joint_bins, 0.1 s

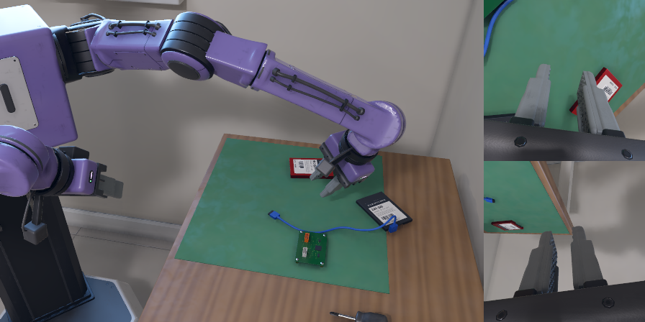R joints 109 15 74 101 128 51 94, 357 154 170, -31 62 -72, -74 -63 -22, 19. L joints 109 16 -44 53 57 -108 78, 460 554 77, -46 -8 -88, -89 4 46, 31. Torso joints 690. Camera 989 17 669, -68 44 -59, 54 84 0

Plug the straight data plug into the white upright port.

128 128 128 128 128 128 128 51 126 129 136 126 126 117 109 83 128
